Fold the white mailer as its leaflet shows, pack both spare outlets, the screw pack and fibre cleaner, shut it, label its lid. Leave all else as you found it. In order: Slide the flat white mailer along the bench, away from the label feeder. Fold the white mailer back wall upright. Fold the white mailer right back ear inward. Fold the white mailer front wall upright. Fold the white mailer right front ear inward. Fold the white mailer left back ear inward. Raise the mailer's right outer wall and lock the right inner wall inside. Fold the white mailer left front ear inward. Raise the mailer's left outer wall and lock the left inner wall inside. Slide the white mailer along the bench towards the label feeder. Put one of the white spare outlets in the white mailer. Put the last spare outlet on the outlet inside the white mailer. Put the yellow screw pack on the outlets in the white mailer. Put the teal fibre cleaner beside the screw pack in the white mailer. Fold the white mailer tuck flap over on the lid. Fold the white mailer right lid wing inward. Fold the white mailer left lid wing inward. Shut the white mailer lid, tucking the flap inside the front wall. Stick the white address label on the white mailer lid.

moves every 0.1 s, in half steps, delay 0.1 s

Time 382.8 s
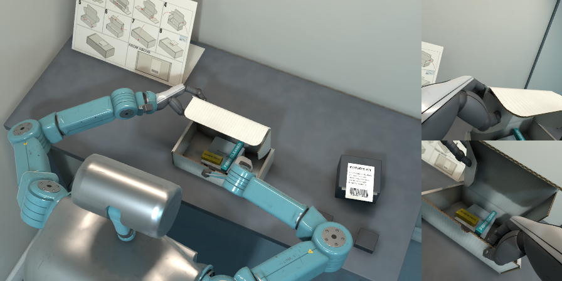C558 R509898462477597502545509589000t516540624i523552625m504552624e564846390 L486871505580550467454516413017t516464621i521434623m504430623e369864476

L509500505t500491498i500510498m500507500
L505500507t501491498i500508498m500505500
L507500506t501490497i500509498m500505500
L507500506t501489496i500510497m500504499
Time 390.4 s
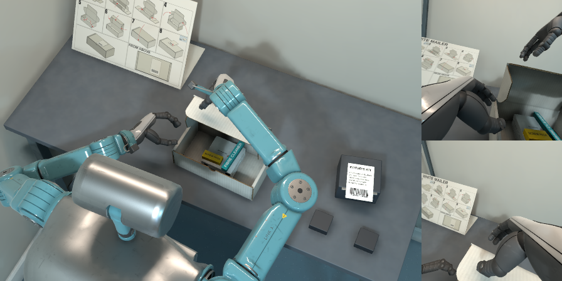C558 R492850501455588515548510587050t515514624i521579625m504579625e543828415 L466886496585552501489521403041t515481625i521426625m504426626e354883451

hold
R500514500 L500516500
R499528498502500499500 L500532500
R499536498 L500538500
R498534495504500498500 L500532500
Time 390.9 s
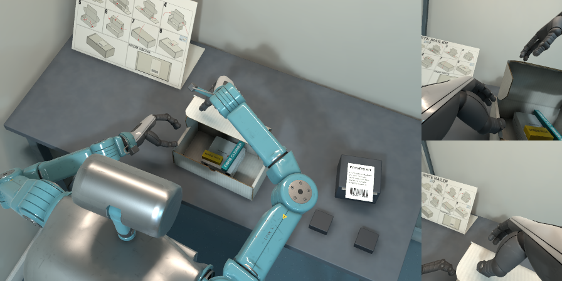C558 R492853501455588515548509588050t515514624i521579625m504579625e543830414 L466889495585552501489521403041t515481625i521426625m504426626e354884449

R489536481516500491500 L498524501
R481540467526500484500t500502500i500498500m500498500 Lt493501500
R478544459527500486500t500505500m500499500 Lt490502500
R479546463523498488500t500509499i500495500m500498500 L501512502501500502500t489502500
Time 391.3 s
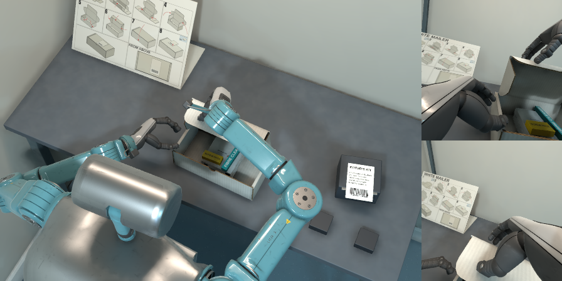C558 R491859498459588522548500588050t515514624i521579625m504579625e547835411 L466892495586551501489521403039t523479624i521426625m504426626e354886447

R482552469519496489500t499500500i500499500 Lt487502500
R482554473518496490500t499499500e507536486 Lt486503499
R485554476522498486500i500501500e503538488 Lt484503499
R485552476530500483500t499499500m500498500e500546489 Lt483503499
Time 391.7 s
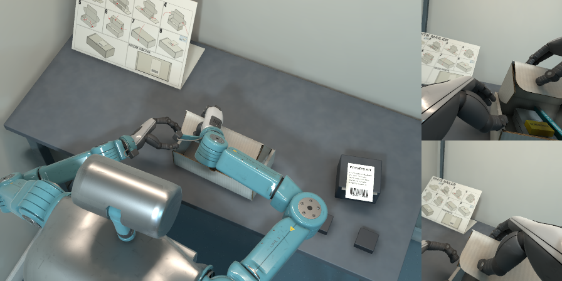C558 R486870490467586538545479587046t516517624i521577625m504579625e550843408 L466892495586551500488520403038t522479624i521426625m504426626e354885447

R487552480531500482500t499499500 Lt482503499
R490546482530500483500 Lt481504499
R494530492519500489500m499498500 Lt481504499
Lt480505499
